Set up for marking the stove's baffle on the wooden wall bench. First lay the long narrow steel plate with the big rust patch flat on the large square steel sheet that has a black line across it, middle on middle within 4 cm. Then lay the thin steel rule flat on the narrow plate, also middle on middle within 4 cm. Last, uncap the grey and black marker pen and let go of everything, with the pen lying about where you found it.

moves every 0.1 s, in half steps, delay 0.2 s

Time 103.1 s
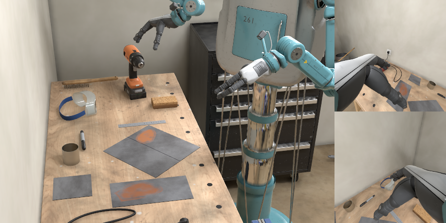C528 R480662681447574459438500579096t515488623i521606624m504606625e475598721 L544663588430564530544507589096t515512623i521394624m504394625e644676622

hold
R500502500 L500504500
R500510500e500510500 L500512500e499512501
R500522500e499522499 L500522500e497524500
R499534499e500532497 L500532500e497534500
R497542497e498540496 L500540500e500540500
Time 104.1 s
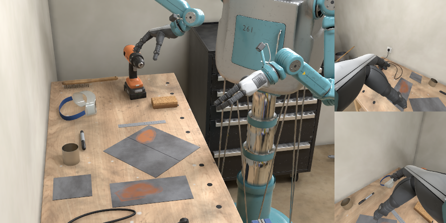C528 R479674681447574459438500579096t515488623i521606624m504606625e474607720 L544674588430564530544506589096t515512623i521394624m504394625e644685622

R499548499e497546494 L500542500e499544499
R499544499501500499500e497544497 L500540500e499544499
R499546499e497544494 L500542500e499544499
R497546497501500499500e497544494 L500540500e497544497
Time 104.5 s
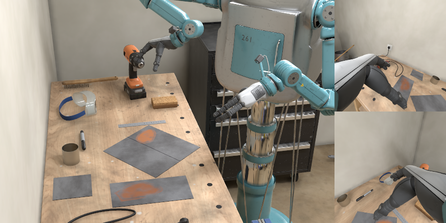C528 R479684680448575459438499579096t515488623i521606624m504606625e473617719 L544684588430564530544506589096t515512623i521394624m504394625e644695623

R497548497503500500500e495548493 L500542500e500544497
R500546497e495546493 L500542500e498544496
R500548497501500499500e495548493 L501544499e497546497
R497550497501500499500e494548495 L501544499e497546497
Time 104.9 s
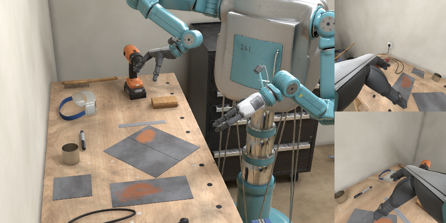C528 R479694680448576461438499579096t515488623i521606624m504606625e473627718 L544693588430564530544506589096t515512623i521394624m504394625e643705622

R497550497503500497500e494548495 L500542500e497546497
R497554497e494550492 L500544500e499546499
R498552496501500499500e494548492 L500544500e497546497
R498550496503500500500e494550492 L500544500e498546496
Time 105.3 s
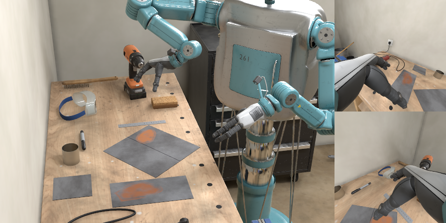C528 R478705679449577462438498579096t515488623i521606624m504606625e472637716 L544702588430564530544506589096t515512623i521394624m504394625e643714622

R498550496504500498500e494550492 L500542500e498546496
R497552497e494548492 L500540500e497546494
R497550497503500497500e493548493 L499540501e496546496
R497544497e494546495 L500536500e495544493
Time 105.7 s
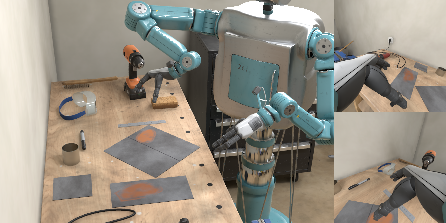C528 R478716678450578463438497579096t515488623i521606624m504606625e471648714 L544711588430564530544507589096t515512623i521394624m504394625e643724621

R499534499501500499500e493538496 L500526500e494540492
R499522499e496524496 L501516501e495526493
hold
hold
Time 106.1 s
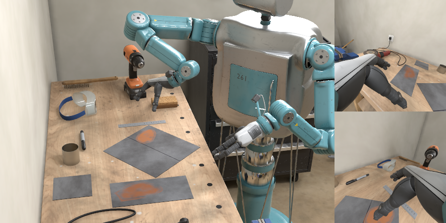C528 R478724678451579464438497579096t515488623i521606624m504606625e469657713 L544718588430564530544507589096t515512623i521394624m504394625e642734620

R501502501
hold
hold
R500502497
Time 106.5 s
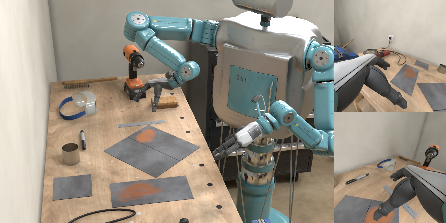C528 R478725678451579464438497579096t515488623i521606624m504606625e469658713 L544718588430564530544507589096t515512623i521394624m504394625e642735620

R499502489500498500500 L504504501496500502500t500494501i500506501m500506500
R497504473497494500500 L509506502492500506500t500489501i500511501m500512500
R495506449496488502500 L517512505486500509500t500489501i500512501m500512500
R494506430493484502500 L524516506479500514500t500488500i500512500m500512500
R492508410492480503500 L532520510471500517500t500488500i500511500m500512500
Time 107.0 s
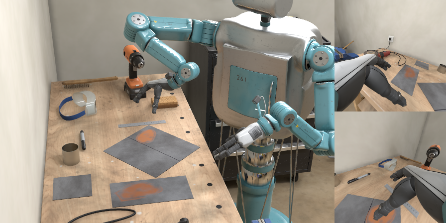C528 R477725675452579463437498578096t515488623i521606624m504606625e469658712 L545719588429564528544510589092t515507624i521401625m504399625e644736621

R492510396490478502500 L536524511467498519500t500488500i500511500m500512500
R489512390490476502500 L539524511468498520500t500487500i500511500m500512500
R489512390490474502500 L537524509467500522500t500489500i500511500m500512500
R489510390489474503500e520502454 L536526511467500522500t500490500i500506500m500505500
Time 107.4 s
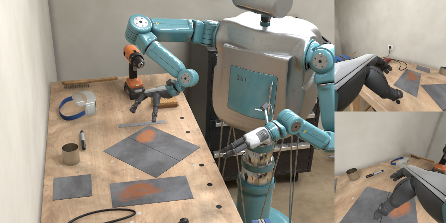C528 R476727657456576453427500569096t515488623i521606624m504606625e472658703 L551723590421560516542532585062t515492624i521415626m504415625e656739631

R490510389489476503500 L537526509467500522500t500498500i500505500m500505500e568482532
R487510389490476502500 L537526509467500522500t500498500i500504500m500503500e566472519
R489510390490474502500 L537524509467500522500t500498500m500502500
R489512390489474503500 L536526511466500520500t501485497i500510498m500505499
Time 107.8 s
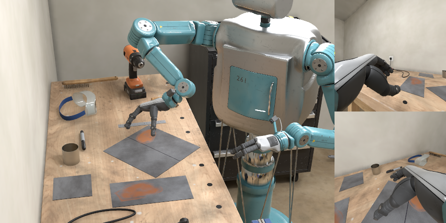C528 R474729633464572440416503555096t515488623i521606624m504606625e476658694 L559727591413550503535557575042t515481624i521425626m504424625e670738641

R487512389489476503500 L536524508466500520500t500499500i500501500m500501500
R487512389489476503500 L536526508467500522500t500501500i500498500
R489512390490476502500 L536526508467500522500
R489510390490476502500 L536524508467500522500i500498500
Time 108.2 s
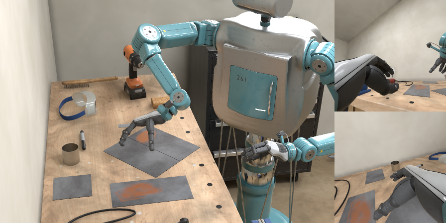C528 R472731609474566430408505539096t515488623i521606624m504606625e480662685 L566732593407536492525578558027t516473623i521432625m504429625e681731641

R487512392489476503500 L536524508467500522500
R485518403492478503500 L536526508467500522500
R479524419493482502500 L534524510467500522500
R474534442493488502500 L534524510467500522500
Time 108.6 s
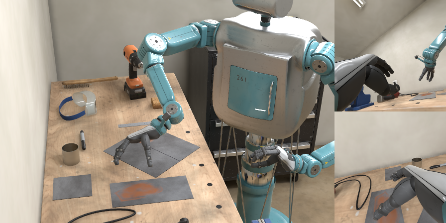C528 R470733585485561422403505522096t515488623i521606624m504606625e486668677 L574737595403519485512592537036t515479624i521428625m504428625e683730640

R474540463494492500500 L533526508468500520500
R476538481 L529530504470500519500
R478530494 L523536504472500516500
R487518499 L511546502481500512500
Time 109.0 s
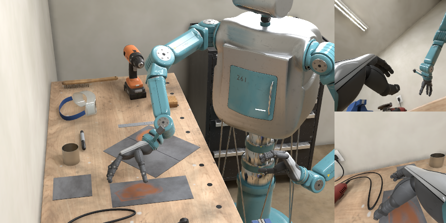C528 R466740572493558419401504512096t515488623i521606624m504606625e493678671 L582742596402500482497599514036t515479624i521428625m504428625e679733640

R494508500 L500552500488500508500
L490550499
L487544499
R500500500 L491530498
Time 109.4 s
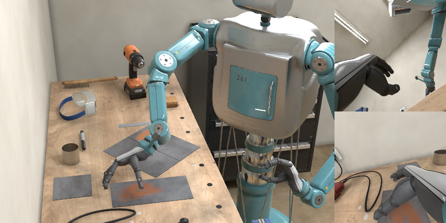C528 R463744571493557418401505512096t515488623i521606624m504606625e494682670 L584751597402488483488599499036t515479624i521428625m504428625e668737638

L496516499
L499506499500500500500
hold
hold
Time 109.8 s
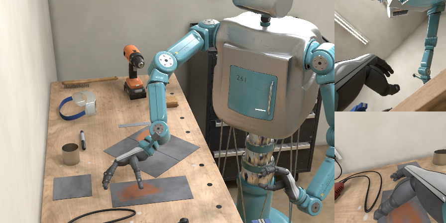C528 R463744571493557418401505512096t515488623i521606624m504606625e495682670 L583757597402488483488599498036t515479624i521428625m504428625e661739637

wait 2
R499510501
R499520501
R499530501
R497534500
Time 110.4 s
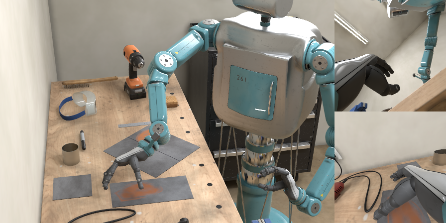C528 R463744571493557418401505512096t515488623i521606624m504606625e495683670 L582757597402488483488599498036t515479624i521428625m504428625e661739636

R497526500
R499516501
hold
R500504500
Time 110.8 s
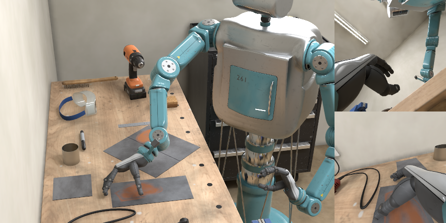C528 R463751571493557418401505512096t515488623i521606624m504606625e497688669 L583757597402488483488599498036t515479624i521428625m504428625e661739636

hold
hold
hold
hold
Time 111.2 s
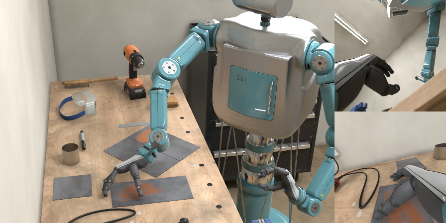C528 R463751571493557418401505512096t515488623i521606624m504606625e498689669 L583757597402488483488599498036t515479624i521428625m504428625e661739636

R501502501
R504504501
R507506501
R514506502
R526506504
R540504506m498498501
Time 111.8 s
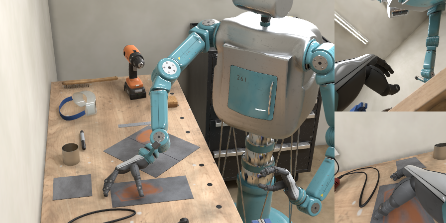C528 R463752571493557418401504512096t515488623i521606624m506608625e498689669 L583757597402488483488599498036t515479624i521428625m504428625e661739636

R556504510m497497501
R569504511
R578504512m496493501
R581504511m496492501
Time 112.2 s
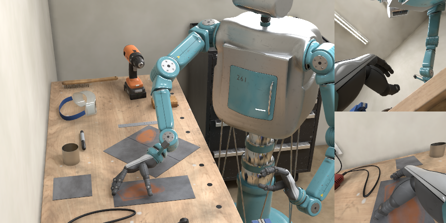C528 R472752573492557418401504512096t515488623i521606624m506611625e497687669 L582757597402488483488599498036t515479624i521428625m504428625e661739636

R584504511m496491501
R586504513m496490501
R586506513
R583506513m496490501
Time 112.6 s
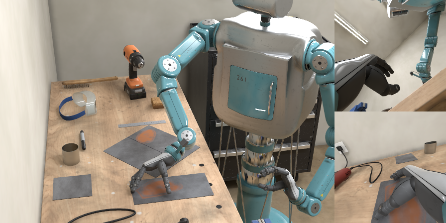C528 R488752576492557418401503512096t515488623i521606624m505610625e498686668 L582757597402488483488599498036t515479624i521428625m504428625e661739636

R586506513 L500500500
R583506513
R580506513m497491502
R569506511
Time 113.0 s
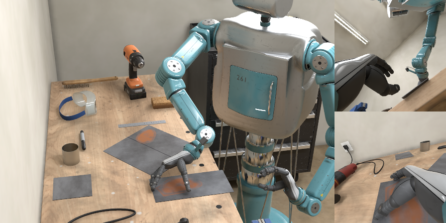C528 R504752579492557418401503512096t515488623i521606624m504607624e502686666 L582757597402488483488599498036t515479624i521428625m504428625e661739636

R554506509
R538506505
R524504503
R514504502
